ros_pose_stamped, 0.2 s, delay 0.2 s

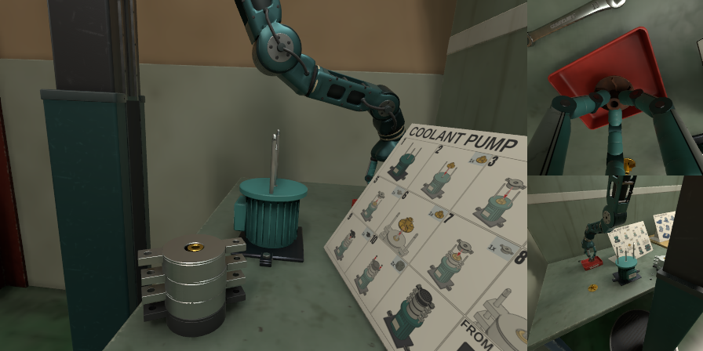R 531 21 73, 0 0 -100, -92 -38 0, 14, tips 0 -16 152, 12 7 153, -13 8 152. Base. Camera 81 -647 287, 18 96 -23, 98 -18 5
pose: {position: {x: 0.5309, y: 0.0209, z: 0.0732}, orientation: {x: 0.832, y: -0.555, z: 0.001, w: 0.000}}
gripper: {position: 0.0137}
thumb: {thumb_x: 0.0000, thumb_y: -0.0164, thumb_z: 0.1522}
index: {index_x: 0.0122, index_y: 0.0070, index_z: 0.1525}
middle: {middle_x: -0.0131, middle_y: 0.0075, middle_z: 0.1522}
base: {forward: 0.0000, left: 0.0000, turn_left: 0.000}

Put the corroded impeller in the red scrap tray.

pose: {position: {x: 0.5309, y: 0.0206, z: 0.0460}, orientation: {x: 0.832, y: -0.555, z: -0.002, w: -0.005}}
gripper: {position: 0.0000}
thumb: {thumb_x: 0.0000, thumb_y: -0.0026, thumb_z: 0.1454}
index: {index_x: -0.0078, index_y: 0.0030, index_z: 0.1425}
middle: {middle_x: 0.0039, middle_y: 0.0035, middle_z: 0.1434}
